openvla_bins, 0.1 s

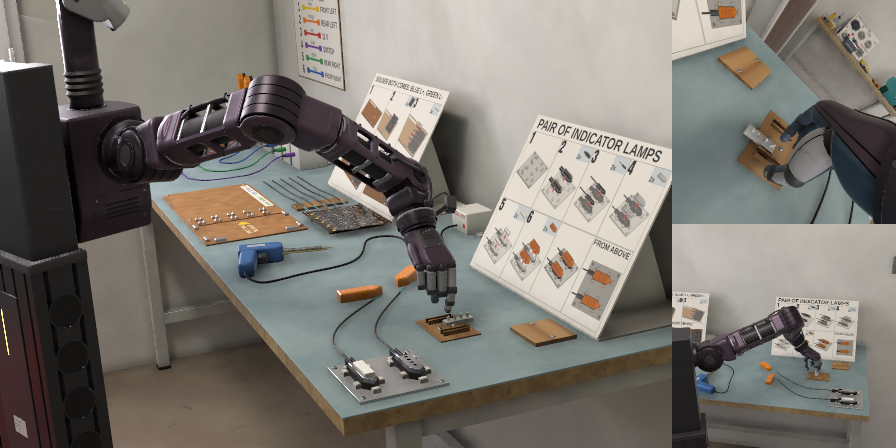R 167 122 1698, 7 96 26, 33 23 -91, 21, tips 13 16 105, 13 63 105, 5 36 62, -8 34 55, -18 33 50. Base. Camera 615, -7 -96 -26

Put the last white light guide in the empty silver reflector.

135 128 127 128 128 128 68 128 128 128 128 128 128 128 128 128 128 128 128 128 128 128 128 128 128
